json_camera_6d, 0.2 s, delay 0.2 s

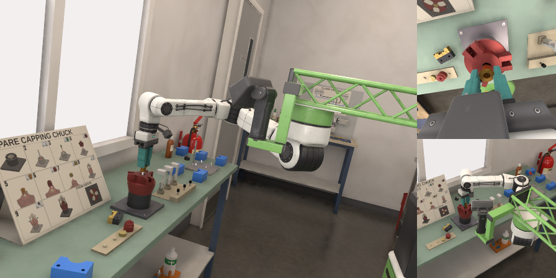R -239 89 1302, -16 97 20, 32 -14 94, 27. Base. Camera 564, 17 -96 -20
{"arm": {"position": [-0.239, 0.089, 1.302], "rotation": [-0.934, -0.217, 0.285, 0.319, -0.139, 0.938], "gripper": 0.027}, "base": [0.000, 0.000, 0.000]}

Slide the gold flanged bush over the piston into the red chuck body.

{"arm": {"position": [-0.241, 0.100, 1.304], "rotation": [-0.934, -0.218, 0.284, 0.318, -0.139, 0.938], "gripper": 0.000}, "base": [0.000, 0.000, 0.000]}
